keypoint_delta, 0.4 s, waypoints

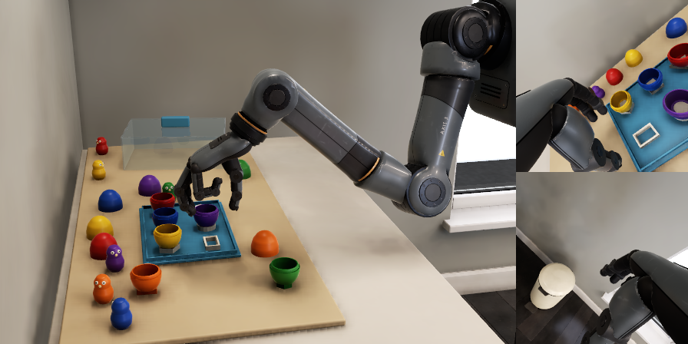R 608 396 1736, 0 100 0, -36 0 93, 96, tips 17 -13 122, 29 106 123, 6 107 125, -18 107 121. L -81 449 1071, 0 100 0, 99 0 16, 57, tips 17 -10 124, 27 -83 125, 6 -83 125, -13 -40 66. Base. Camera 1386, 0 34 94, 100 1 0

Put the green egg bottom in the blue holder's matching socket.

R500500500t500500500i500500500r500500500 L620496388498499527507501474t500500500i500500500m500500500r500500500
